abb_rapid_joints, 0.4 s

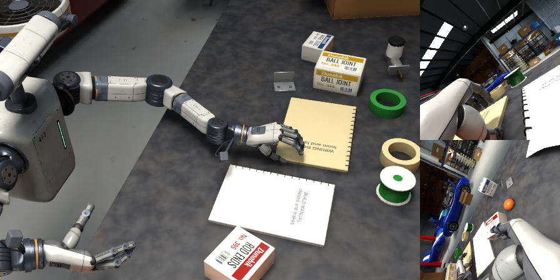R joints 14 61 35 107 -78 73 -91, 435 -303 213, 36 93 3, 85 -32 -42, 96, tips 15 -12 123, 21 106 124, 4 106 125, -13 107 122, -28 104 102. L joints 76 31 -78 67 -3 -42 84, 735 195 35, 72 10 -69, -68 -10 -73, 46, tips 16 -17 124, 21 -78 125, 4 -78 125, -12 -78 122, -27 -80 109. Torso joints 452. Camera 859 -894 1066, -24 71 -67, 96 29 -3
T_ROB_R: MoveAbsJ [14.3,60.5,35.0,106.9,-78.0,73.2,-90.9], vmax, fine, tool0;
T_ROB_R: g_MoveTo 96.0;
T_ROB_R: Set_thumb [14.9,-12.0,123.1];
T_ROB_R: Set_index [21.1,105.6,124.2];
T_ROB_R: Set_middle [3.9,106.3,125.3];
T_ROB_R: Set_ring [-12.6,106.7,121.6];
T_ROB_R: Set_little [-28.2,104.3,102.2];
T_ROB_L: MoveAbsJ [76.3,31.4,-78.1,66.6,-3.4,-42.3,83.7], vmax, fine, tool0;
T_ROB_L: g_MoveTo 45.9;
T_ROB_L: Set_thumb [16.0,-16.7,124.4];
T_ROB_L: Set_index [20.7,-77.6,125.1];
T_ROB_L: Set_middle [4.2,-77.5,125.3];
T_ROB_L: Set_ring [-12.4,-78.2,121.8];
T_ROB_L: Set_little [-27.2,-79.6,109.1];
Set_torso [451.7];

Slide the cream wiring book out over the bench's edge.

T_ROB_L: MoveAbsJ [75.5,37.6,-77.2,76.4,-1.9,-45.8,82.3], vmax, fine, tool0;
T_ROB_L: g_MoveTo 47.2;
T_ROB_L: Set_thumb [14.2,-15.0,123.6];
T_ROB_L: Set_index [20.7,-77.6,124.9];
T_ROB_L: Set_middle [4.1,-76.9,125.6];
T_ROB_L: Set_ring [-12.4,-78.8,121.7];
T_ROB_L: Set_little [-27.2,-79.5,109.1];
